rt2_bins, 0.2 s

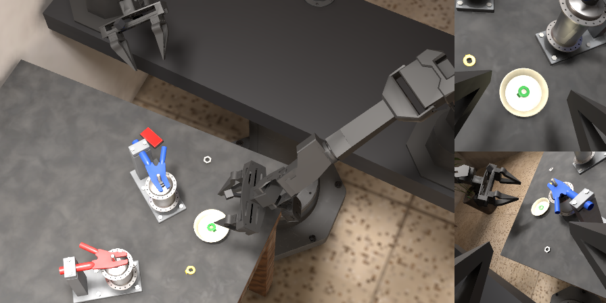R 290 -179 269, 53 68 -51, 57 -73 -37, 66. L 464 90 124, 26 -61 -75, -93 -38 -1, 66. Camera 1007 455 1591, -40 -25 -88, -48 87 -3

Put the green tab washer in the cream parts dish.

0 128 128 128 128 128 128 0 125 133 140 124 127 129 2
